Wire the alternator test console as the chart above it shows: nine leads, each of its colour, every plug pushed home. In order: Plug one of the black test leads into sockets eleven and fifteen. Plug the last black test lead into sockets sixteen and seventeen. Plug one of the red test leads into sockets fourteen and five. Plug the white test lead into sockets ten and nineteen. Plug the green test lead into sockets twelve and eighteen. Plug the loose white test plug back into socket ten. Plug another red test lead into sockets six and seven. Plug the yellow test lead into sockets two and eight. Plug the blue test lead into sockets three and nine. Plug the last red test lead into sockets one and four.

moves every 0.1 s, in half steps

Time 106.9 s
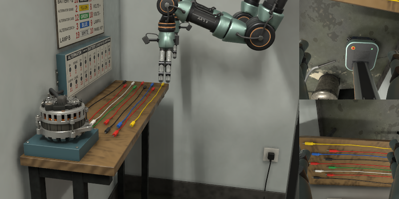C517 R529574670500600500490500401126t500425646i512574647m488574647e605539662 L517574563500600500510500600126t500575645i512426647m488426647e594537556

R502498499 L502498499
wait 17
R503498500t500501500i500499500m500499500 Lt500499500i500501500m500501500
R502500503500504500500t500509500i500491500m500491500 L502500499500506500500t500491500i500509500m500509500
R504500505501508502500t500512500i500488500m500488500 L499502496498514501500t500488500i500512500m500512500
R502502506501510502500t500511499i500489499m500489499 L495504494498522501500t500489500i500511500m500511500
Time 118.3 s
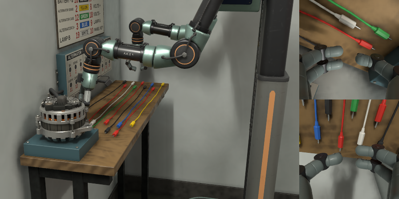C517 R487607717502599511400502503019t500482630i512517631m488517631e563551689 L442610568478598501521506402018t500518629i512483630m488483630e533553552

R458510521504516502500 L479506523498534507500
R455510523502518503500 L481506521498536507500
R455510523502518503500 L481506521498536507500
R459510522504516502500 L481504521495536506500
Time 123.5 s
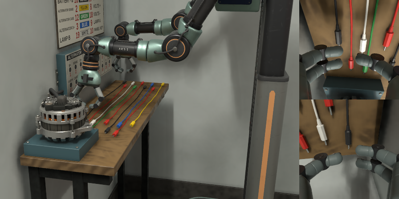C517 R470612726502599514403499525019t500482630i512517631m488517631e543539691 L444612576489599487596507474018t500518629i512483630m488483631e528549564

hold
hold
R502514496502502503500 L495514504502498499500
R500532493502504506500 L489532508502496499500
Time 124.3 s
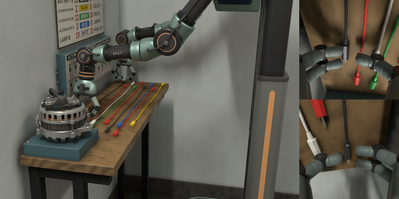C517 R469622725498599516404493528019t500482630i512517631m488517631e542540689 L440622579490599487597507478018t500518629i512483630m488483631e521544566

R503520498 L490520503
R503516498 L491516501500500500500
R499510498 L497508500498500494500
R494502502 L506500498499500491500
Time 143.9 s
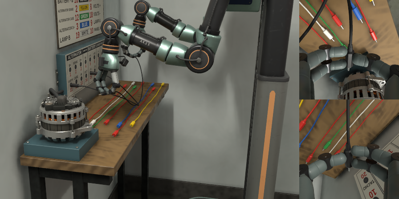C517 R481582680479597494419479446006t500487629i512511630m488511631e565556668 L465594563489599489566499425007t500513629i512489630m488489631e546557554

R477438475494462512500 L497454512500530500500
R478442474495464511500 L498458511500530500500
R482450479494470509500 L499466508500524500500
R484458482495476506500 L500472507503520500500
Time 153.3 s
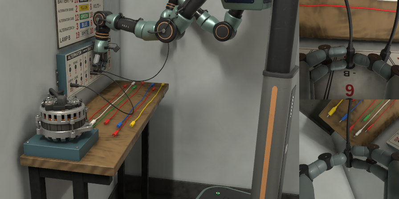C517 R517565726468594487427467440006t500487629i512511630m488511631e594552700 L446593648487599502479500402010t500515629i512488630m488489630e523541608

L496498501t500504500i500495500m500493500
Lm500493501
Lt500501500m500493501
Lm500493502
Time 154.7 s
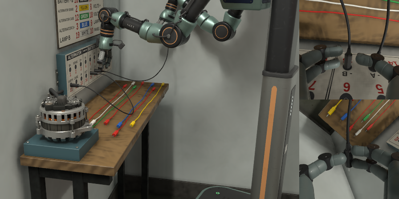C517 R517565726468594487427467440006t500487629i512511630m488511631e594552700 L452588646486599502485500401021t500519630i512483630m488479632e529546606

L520488476502466499500
L508492477503462500500m500502499
L505494476503460500500
L505492476503460500500
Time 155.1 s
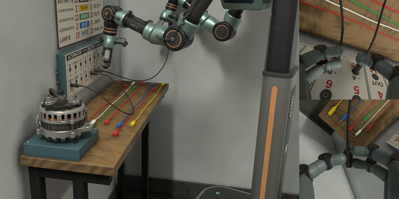C517 R517565726468594487427467440006t500487629i512511630m488511631e594552700 L455587641485599500512502401019t500519630i512483630m488482631e531548603

L507490475503462500500
L507492475503462500500
L507492475501460502500
L508492477501460502500
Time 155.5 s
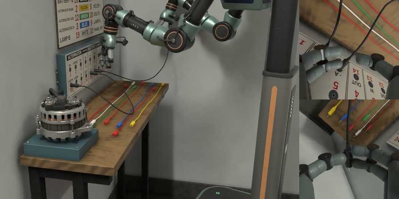C517 R517565726468594487427467440006t500487629i512511630m488511631e594552700 L456585636485599498540504408019t500519630i512483630m488483631e532549600

L506492478503462500500
L506492478503466500500
L506492481503470500500
L505494486501478502500
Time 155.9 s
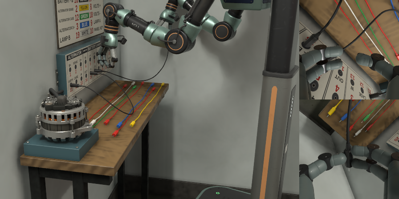C517 R517565726468594487427467440006t500487629i512511630m488511631e594552700 L457584632485599496562506422019t500519630i512483630m488483631e532550598

L503496490500484500500
L504496495500492500500
hold
L502498499
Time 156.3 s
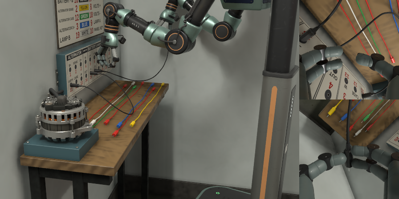C517 R517565726468594487427467440006t500487629i512511630m488511631e594552700 L457584631485599495567506426019t500519630i512483630m488483631e533550597

L502498499500500500500
L502498499
B500503505
B501512519
B501523537
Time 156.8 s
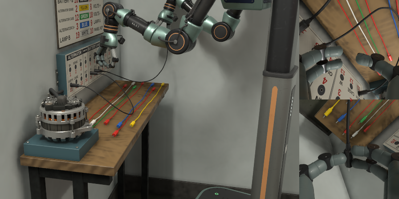C517 R512565722468594486429466438006t500487629i512511630m488511631e592552698 L456583624485599494570506429019t500519630i512483630m488483631e532550594

B502532552
B501538561
B501540565
B501537560
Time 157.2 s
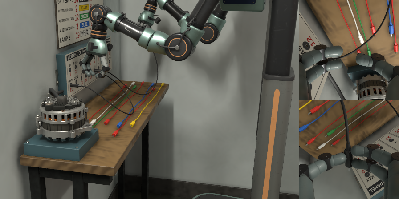C517 R488565687472594481441467426006t500487629i512511630m488511631e573552681 L450584581487599492581506442019t500519630i512483630m488483631e531550568

B501530550
B501520533
B500508515
hold
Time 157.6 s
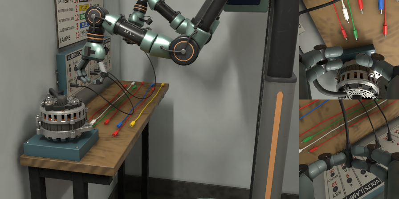C517 R480565670473594479447468422006t500487629i512511630m488511631e562552669 L451584562487599492586507449019t500519630i512483630m488483631e533550552

hold
hold
hold
hold
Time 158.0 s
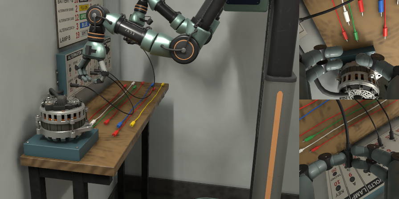C517 R481565672473594479447467422006t500487629i512511630m488511631e563552669 L451584563487599491586506449019t500519630i512483630m488483631e533550553

hold
hold
hold
hold
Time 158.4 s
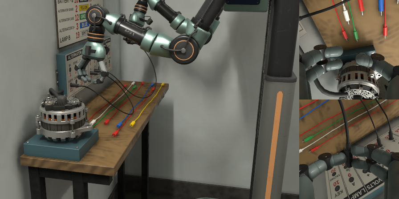C517 R481565671473594479447467422006t500487629i512511630m488511631e562552669 L451584563487599491586506449019t500519630i512483630m488483631e533550552

hold
hold
hold
hold
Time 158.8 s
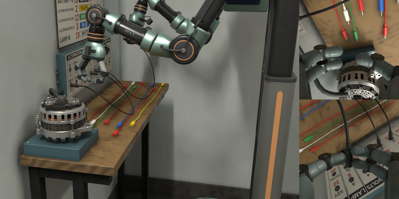C517 R481565671473594479447467422006t500487629i512511630m488511631e562552669 L451584563487599491586506449019t500519630i512483630m488483631e533550552

R489518491497490502500
R471540481494480505500
R457558472490472507500
R448568466490468510500
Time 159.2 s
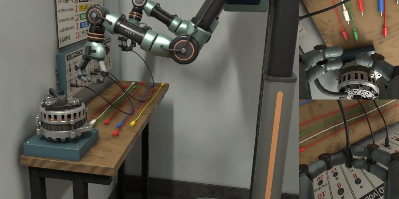C517 R474574667474592470461461416006t500487629i512511630m488511631e561551669 L451584563487599491586506449019t500519630i512483630m488483631e533550552

R444572464488466511500
R444570467488466511500
R447558474491474509500
R449548481495484506500
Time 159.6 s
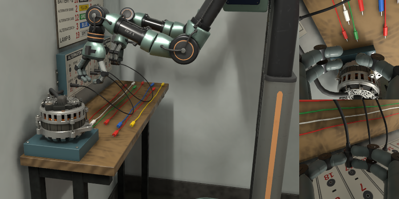C517 R462588660476588458482454413006t500487629i512511630m488511631e554548669 L451584563487599491586506449019t500519630i512483630m488483631e533550553

R455532489498492504500
R462522495
R477508499
hold
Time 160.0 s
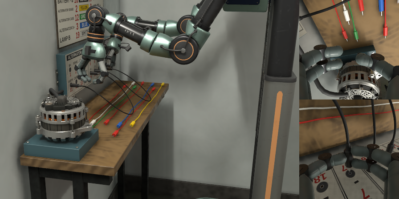C517 R455593659477587457484453413006t500487629i512511630m488511631e547543670 L451584563487599491586506449019t500519630i512483630m488483631e533550553

hold
R504498499
hold
hold
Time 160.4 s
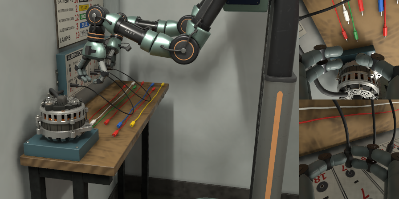C517 R455593659476587457484453413006t500487629i512511630m488511631e547543670 L451584563487599491586506449019t500519630i512483630m488483631e533550552

R494496499500500497500
R487496499500500493500
R486498501
R490502500
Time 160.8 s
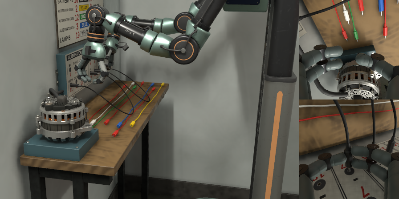C517 R452593659479588457483453413006t500487629i512511630m488511631e543540670 L451584563487599491586506449019t500519630i512483630m488483631e533550552

R491500501
R494498502
R496496501
hold
